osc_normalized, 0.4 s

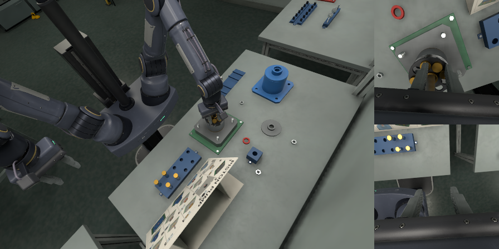R 302 -320 1202, 0 0 -100, 0 -100 0, 50. L 432 177 950, 0 0 -100, -50 -87 0, 30. Base. Camera 733 -143 1649, -46 28 -84, 74 65 -19

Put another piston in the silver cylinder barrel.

[-0.003, 0.001, 0.001, 0.000, 0.000, 0.000, 0.09, 0.004, -0.272, 0.133, 0.000, 0.000, 0.000, 0.40, 0.000, 0.000, 0.000]
